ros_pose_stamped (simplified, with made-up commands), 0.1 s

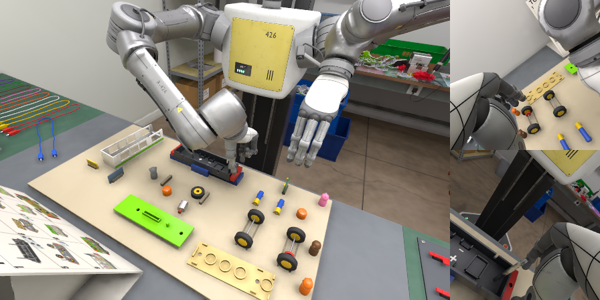R 450 106 78, 0 8 -100, -100 4 0, 29, tips 13 17 134, 17 76 136, 7 47 80, -11 43 71. L 472 257 216, 0 0 -100, -100 0 0, 104, tips 9 10 133, 25 -112 135, 6 -113 135, -11 -113 131. Base. Camera 943 293 505, -73 -35 -59, -47 88 6
right_pose: {position: {x: 0.4498, y: 0.1055, z: 0.0783}, orientation: {x: -0.693, y: 0.720, z: 0.028, w: 0.028}}
right_gripper: {position: 0.0286}
right_thumb: {thumb_x: 0.0131, thumb_y: 0.0170, thumb_z: 0.1339}
right_index: {index_x: 0.0165, index_y: 0.0762, index_z: 0.1355}
right_middle: {middle_x: 0.0069, middle_y: 0.0473, middle_z: 0.0804}
right_ring: {ring_x: -0.0107, ring_y: 0.0435, ring_z: 0.0711}
left_pose: {position: {x: 0.4722, y: 0.2572, z: 0.2164}, orientation: {x: 0.707, y: -0.707, z: 0.000, w: 0.003}}
left_gripper: {position: 0.1037}
left_thumb: {thumb_x: 0.0088, thumb_y: 0.0099, thumb_z: 0.1331}
left_index: {index_x: 0.0249, index_y: -0.1124, index_z: 0.1349}
left_middle: {middle_x: 0.0065, middle_y: -0.1126, middle_z: 0.1353}
left_ring: {ring_x: -0.0114, ring_y: -0.1132, ring_z: 0.1313}
base: {forward: 0.0000, left: 0.0000, turn_left: 0.000}

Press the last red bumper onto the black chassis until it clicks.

right_pose: {position: {x: 0.4499, y: 0.1057, z: 0.0765}, orientation: {x: -0.696, y: 0.717, z: 0.021, w: 0.020}}
right_gripper: {position: 0.0228}
right_thumb: {thumb_x: 0.0141, thumb_y: 0.0210, thumb_z: 0.1338}
right_index: {index_x: 0.0166, index_y: 0.0712, index_z: 0.1355}
right_middle: {middle_x: 0.0068, middle_y: 0.0474, middle_z: 0.0798}
right_ring: {ring_x: -0.0107, ring_y: 0.0435, ring_z: 0.0712}
left_pose: {position: {x: 0.4722, y: 0.2570, z: 0.2165}, orientation: {x: 0.707, y: -0.707, z: -0.001, w: 0.003}}
base: {forward: -0.0002, left: -0.0002, turn_left: 0.000}
